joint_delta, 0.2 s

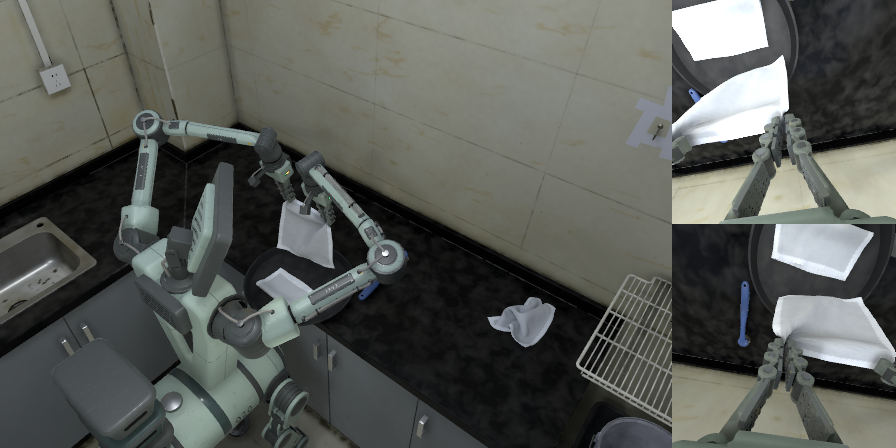R joints 108 30 -82 104 94 -97 74, 536 -51 980, 27 1 -96, 0 100 1, 3. L joints 127 38 -107 107 -74 82 -114, 535 113 980, 27 0 -96, 0 100 0, 6. Torso joints 285. Camera -326 -827 2027, 56 48 -68, 65 -76 -1

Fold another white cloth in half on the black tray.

R483533490538488510503502 L485482492518488475534499
